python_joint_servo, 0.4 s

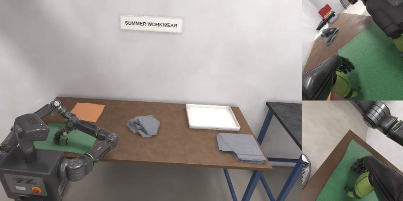R joints 82 26 -75 106 92 -66 -11, 399 42 26, 1 0 -100, 2 100 0, 52, tips 15 13 124, 21 80 125, 4 81 125, -12 81 122, -27 83 109. L joints 83 16 -64 53 101 -83 -55, 581 42 31, -1 0 -100, 2 100 0, 51, tips 15 -14 124, 21 -80 125, 4 -80 125, -12 -81 122, -28 -83 109. Torso joints 235. Base. Camera -751 -650 1154, 85 5 -52, 9 -100 5
right.servo_j([1.430, 0.447, -1.307, 1.842, 1.612, -1.159, -0.198])
right.gripper.move(0.052)
right.move_thumb(0.015, 0.013, 0.124)
right.move_index(0.021, 0.080, 0.125)
right.move_middle(0.004, 0.081, 0.125)
right.move_ring(-0.012, 0.081, 0.122)
right.move_little(-0.027, 0.083, 0.109)
left.servo_j([1.442, 0.277, -1.125, 0.933, 1.762, -1.456, -0.968])
left.gripper.move(0.051)
left.move_thumb(0.015, -0.014, 0.124)
left.move_index(0.021, -0.080, 0.125)
left.move_middle(0.004, -0.080, 0.125)
left.move_ring(-0.012, -0.081, 0.122)
left.move_little(-0.028, -0.083, 0.109)
torso.move(0.235)
base.move(0.000, 0.000, 0.000)

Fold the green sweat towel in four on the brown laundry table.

right.servo_j([1.421, 0.450, -1.311, 1.844, 1.605, -1.153, -0.200])
right.move_thumb(0.015, 0.013, 0.125)
right.move_index(0.021, 0.081, 0.125)
left.servo_j([1.430, 0.276, -1.122, 0.934, 1.760, -1.445, -0.974])
left.gripper.move(0.052)
left.move_thumb(0.015, -0.013, 0.124)
left.move_index(0.021, -0.081, 0.125)
left.move_ring(-0.012, -0.080, 0.122)
